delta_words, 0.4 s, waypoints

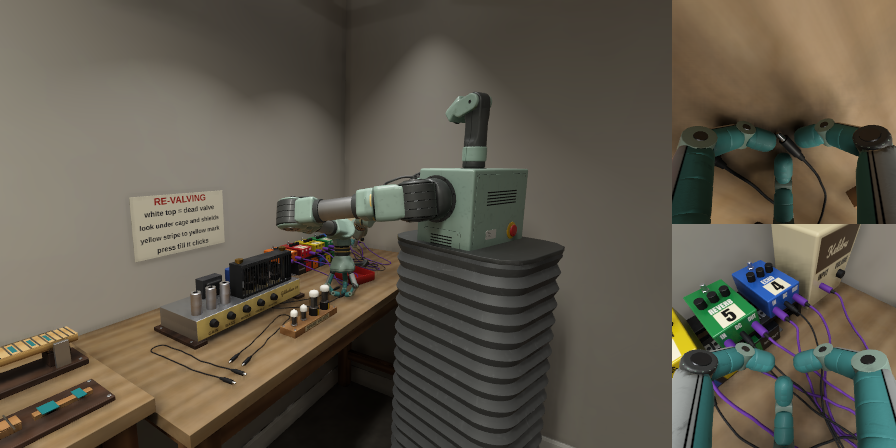R 73 350 1631, -22 54 82, 89 46 -7, 20, tips 0 -18 132, 16 9 132, -15 9 133. L 29 483 1231, 2 99 -16, 74 -12 -66, 20, tips 0 20 132, 14 -9 130, -15 -10 132. Base. Camera 482, 0 17 98, 100 -1 0

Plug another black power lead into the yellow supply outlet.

R right 0i499500500m500500500 L up 4 tipaway 0 open 7t500500501i508497504m499500501 B500500500
